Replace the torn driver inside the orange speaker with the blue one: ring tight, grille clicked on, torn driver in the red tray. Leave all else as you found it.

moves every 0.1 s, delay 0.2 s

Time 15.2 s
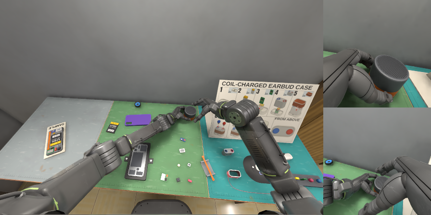C551 R537615339443582507512500599078t513493604i520582606m505586605r492534556l483533551e593614253 L538654364586550508509500400057t513495605i520424606m505426605r492466552l483466547e452609287

Lr500500498l500500498
hold
hold
Lr500499498l500499499
hold
L498499499
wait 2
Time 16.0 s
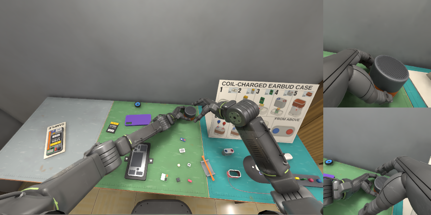C551 R537615339443582507512499599078t513493604i520582606m505586605r492534556l483533551e593614253 L538654364586550508509500400057t513495605i519424606m505426605r492465548l482466543e452609287

L499499499
hold
R497501499 L498495498
R495504499e502498502 L496489496
R492508499e503497502 L489486491
R489510499e503497503 L481486483e467505494
R487513499e499500502 L471490475
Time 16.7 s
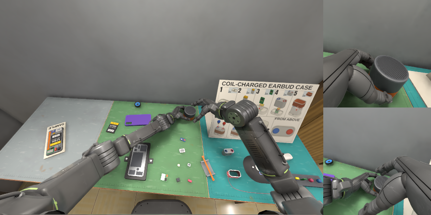C551 R536616339443582507512500599078t513493604i520582606m505586605r492534556l483533551e593613253 L537652363586550508509500400057t512495605i519424606m505426605r492465548l482466543e449609287

R484517499499500499500 L463494468
R482520499 L458497464
R481522499 L456499461
R480522499 L457499462
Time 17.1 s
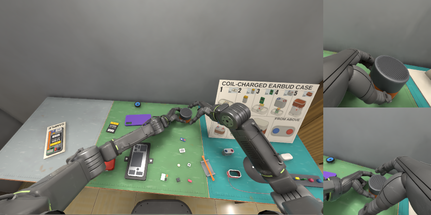C551 R532621340443582506512500599078t513493604i520582606m505586605r492534556l483533551e592614254 L527649355586550508509501400056t511494605i519425606m505427605r492465548l482466543e434613281

R481522499 L461500465
R483520499 L468502472
R485517499 L477506479
R488514499 L485509487
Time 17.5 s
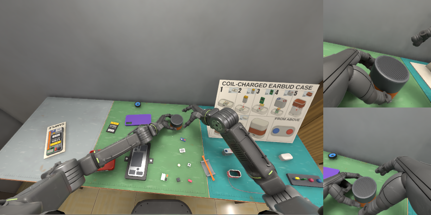C551 R526629340443582506512500599078t513493604i520582606m505586605r492534556l483533551e588617253 L514650344586550508509501400056t511494605i519425606m505427605r492465548l482466543e421615272

R490511499 L492511492
R493508499 L496510495
R496505499 L498506497t506456486m500522495r500499499l500499499
hold
